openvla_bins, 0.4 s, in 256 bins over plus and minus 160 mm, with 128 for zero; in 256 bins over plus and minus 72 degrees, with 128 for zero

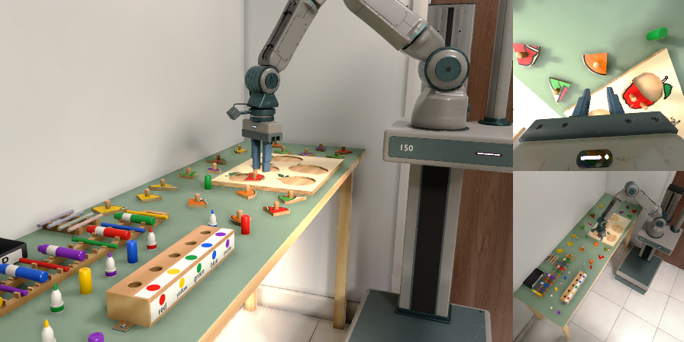R 12 -13 1295, -1 97 24, -63 -19 75, 30. Base. Camera 369, 1 -97 -24

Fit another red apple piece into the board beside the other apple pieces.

144 147 54 128 175 139 70 128 128 128
